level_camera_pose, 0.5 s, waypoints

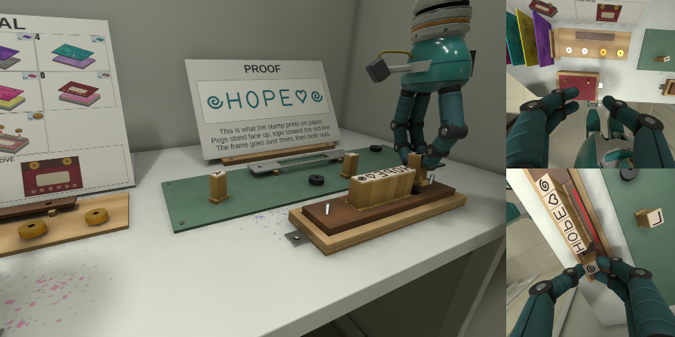R 238 116 329, 6 99 -12, -2 12 99, 12, tips 0 -15 146, 12 16 147, -12 12 146. L -265 -67 153, 0 100 0, 91 0 42, 34, tips 0 26 145, 12 -25 146, -12 -25 146. Base. Camera 990, 0 38 92, 100 0 0
R559529332506599488498512599012t500500500i500500500m500500500 L434483288500600500591500542034t500500500i500500500m500500500 B500500500

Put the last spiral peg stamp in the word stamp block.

R556531331507599485497516599000t500503499i500495498 Lt500499500
